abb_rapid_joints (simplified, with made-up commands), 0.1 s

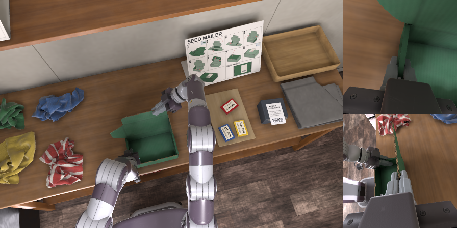R joints 12 52 -6 72 -133 -83 64, 553 -132 275, -7 75 -65, 100 1 -10, 6. L joints -30 35 36 105 35 -34 -5, 461 36 48, 61 1 -79, 1 -100 -1, 13. Torso joints 700. Base. Camera 95 -93 1390, 36 -9 -93, -24 -97 0
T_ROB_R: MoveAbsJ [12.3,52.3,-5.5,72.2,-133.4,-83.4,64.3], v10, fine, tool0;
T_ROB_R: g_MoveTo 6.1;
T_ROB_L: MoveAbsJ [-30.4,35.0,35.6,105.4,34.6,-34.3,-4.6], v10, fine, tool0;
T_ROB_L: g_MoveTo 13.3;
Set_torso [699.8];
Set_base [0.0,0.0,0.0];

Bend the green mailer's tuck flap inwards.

T_ROB_R: MoveAbsJ [12.7,49.3,-4.1,76.5,-131.8,-79.7,58.9], v200, fine, tool0;
T_ROB_R: g_MoveTo 0.0;
T_ROB_L: MoveAbsJ [-30.5,34.9,35.7,105.4,34.3,-34.5,-4.5], v10, fine, tool0;
T_ROB_L: g_MoveTo 8.3;
Set_base [0.1,0.0,0.0];
